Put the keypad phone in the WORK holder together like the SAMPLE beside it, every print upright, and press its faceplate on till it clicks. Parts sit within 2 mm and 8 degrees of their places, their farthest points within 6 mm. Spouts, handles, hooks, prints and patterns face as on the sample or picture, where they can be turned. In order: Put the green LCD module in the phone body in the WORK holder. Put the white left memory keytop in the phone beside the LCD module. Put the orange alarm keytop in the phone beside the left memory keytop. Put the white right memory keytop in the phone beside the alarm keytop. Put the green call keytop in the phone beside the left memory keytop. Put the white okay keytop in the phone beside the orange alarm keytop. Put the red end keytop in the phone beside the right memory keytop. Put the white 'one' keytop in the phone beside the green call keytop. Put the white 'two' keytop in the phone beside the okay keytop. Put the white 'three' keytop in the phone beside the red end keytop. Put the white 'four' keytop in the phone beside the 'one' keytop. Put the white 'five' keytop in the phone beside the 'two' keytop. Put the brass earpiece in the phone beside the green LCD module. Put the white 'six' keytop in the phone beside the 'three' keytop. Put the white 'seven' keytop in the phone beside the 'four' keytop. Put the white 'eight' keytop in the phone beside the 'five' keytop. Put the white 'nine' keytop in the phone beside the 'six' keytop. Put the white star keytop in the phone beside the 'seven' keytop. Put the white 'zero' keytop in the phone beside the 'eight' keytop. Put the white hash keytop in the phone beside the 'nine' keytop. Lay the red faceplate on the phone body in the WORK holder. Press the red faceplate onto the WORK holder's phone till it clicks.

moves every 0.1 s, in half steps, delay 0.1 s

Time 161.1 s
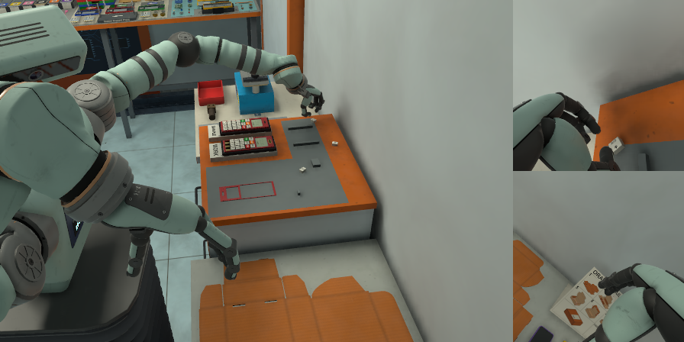C537 R478590330500600500600500502081t513490603i518589604m503590605e406591296 L537681561503600496426500433011t515477591i515444592m505463562e447616540

L500504500
L499510498500502500500
L499514498
L499514498
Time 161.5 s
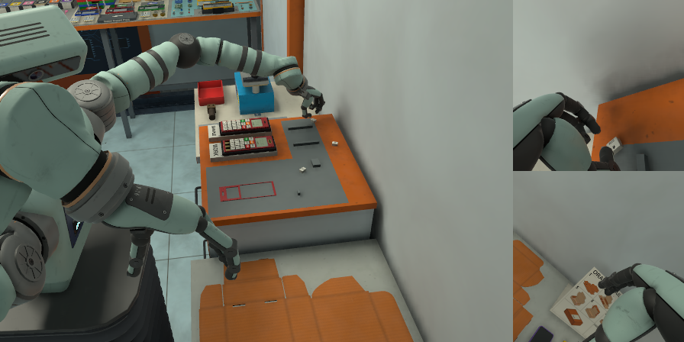C537 R478590330500600500600500502081t513490603i518589604m503590605e406591296 L538683561503600496425500433011t515477591i515444592m505463562e447617540

L499512498
L499506498
L498502501
hold
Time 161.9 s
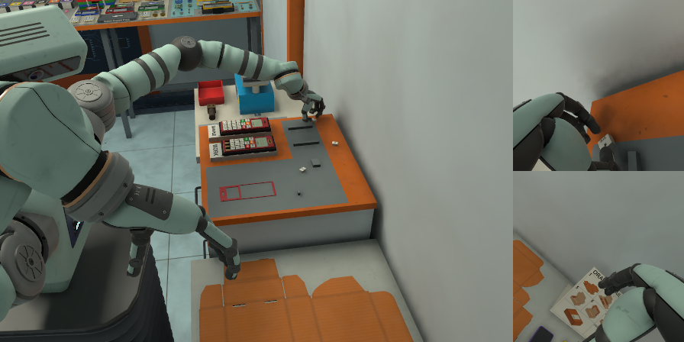C537 R478590330500600500600500502081t513490603i518589604m503590605e406591296 L538686561503600496425500434011t515477591i515444592m505463562e448618539

hold
L498498499
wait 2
Lt500497500i500503500
Lt500495500i500505500
Li500505500
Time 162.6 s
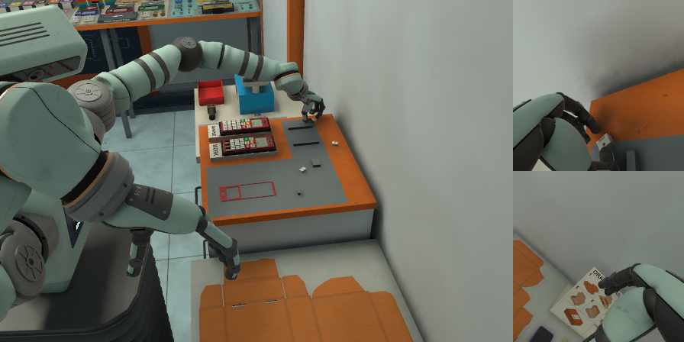C537 R478590330500600500600500502081t513490603i518589604m503590605e406591296 L538686561503600496425500434010t515477591i515445592m505463562e448619539

Li501506500
Lt500498500i501506500
Li501506500
Lt500503499i500501499
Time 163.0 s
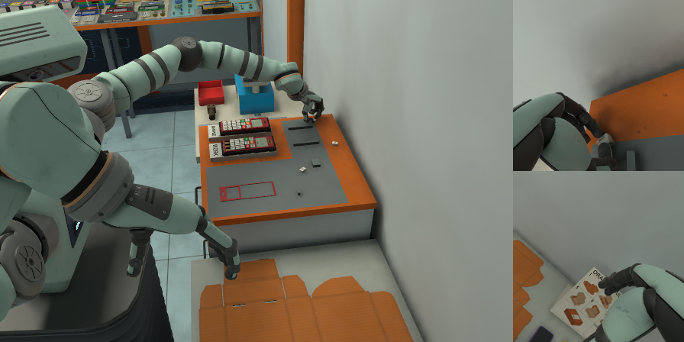C537 R478590330500600500600500502081t513490603i518589604m503590605e406591296 L538686561503600496425500434002t515473591i516451592m505463562e448619539

Lt500500498i500502498m500500499
Lm500500497
L493492498500496500500t500497499i500503499
L486486495500488500500m500500497
